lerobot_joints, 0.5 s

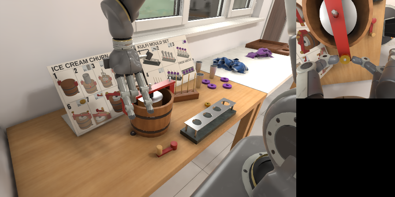R joints 35 25 34 113 -34 55 -169, 544 -50 187, 0 0 -100, -96 27 0, 34, tips 0 -30 157, 30 124 157, 0 27 160, -30 122 159. Torso joints 752. Camera 102 248 503, 63 -57 -52, -67 -74 -1
{"j1.pos": 34.7, "j2.pos": 25.1, "j3.pos": 34.2, "j4.pos": 113.2, "j5.pos": -33.6, "j6.pos": 54.9, "j7.pos": -168.7, "grip.pos": 22, "thumb_x.pos": 0.0, "thumb_y.pos": -30.0, "thumb_z.pos": 157.5, "index_x.pos": 30.3, "index_y.pos": 124.2, "index_z.pos": 157.2, "middle_x.pos": 0.0, "middle_y.pos": 26.8, "middle_z.pos": 159.8, "ring_x.pos": -30.3, "ring_y.pos": 122.0, "ring_z.pos": 159.5, "t1.pos": 751.5}

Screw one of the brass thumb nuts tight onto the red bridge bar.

{"j1.pos": 33.9, "j2.pos": 24.9, "j3.pos": 33.3, "j4.pos": 113.0, "j5.pos": -33.0, "j6.pos": 55.0, "j7.pos": -164.9, "grip.pos": 22, "thumb_x.pos": 0.0, "thumb_y.pos": -30.2, "thumb_z.pos": 157.6, "index_x.pos": 30.3, "index_y.pos": 123.9, "index_z.pos": 157.5, "middle_x.pos": 0.0, "middle_y.pos": 26.6, "middle_z.pos": 159.8, "ring_x.pos": -30.3, "ring_y.pos": 125.9, "ring_z.pos": 155.7, "t1.pos": 751.5}
